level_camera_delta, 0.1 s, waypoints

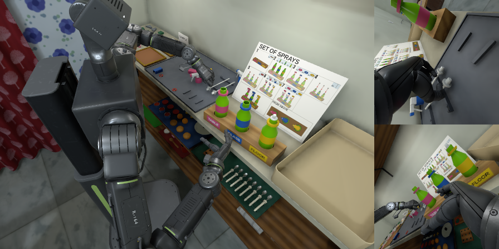R 80 633 561, -34 0 94, 94 0 34, 81, tips 13 -10 103, 18 89 104, 3 90 105, -11 90 102, -24 88 86. L 87 696 991, 30 93 22, -59 0 81, 10, tips 15 -23 90, 15 -55 92, 5 -36 62, -8 -34 55, -18 -33 50. Base. Camera 1569, -3 71 70, 100 4 0

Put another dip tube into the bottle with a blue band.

R500500499500499500500t500500500i500500500 L499502502500500500500i500500500m500500500r500500500l500500500 B500500500
